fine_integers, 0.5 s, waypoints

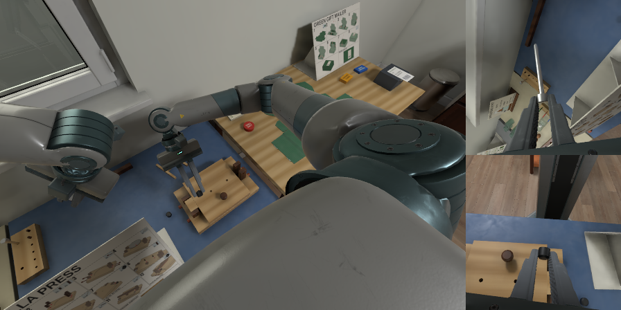R 390 -121 184, -63 8 -77, 13 99 1, 19. L 469 138 383, 35 50 -80, -68 -45 -58, 17. Base. Head -39 57. Camera 111 -48 818, 42 -34 -84, -63 -78 0
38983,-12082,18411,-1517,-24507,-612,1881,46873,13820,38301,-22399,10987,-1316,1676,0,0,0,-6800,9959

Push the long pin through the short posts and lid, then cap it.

38989,-11772,18454,-1510,-24506,-557,0,46880,14186,38258,-22425,10995,-1348,0,-3,156,2015,-6781,9959
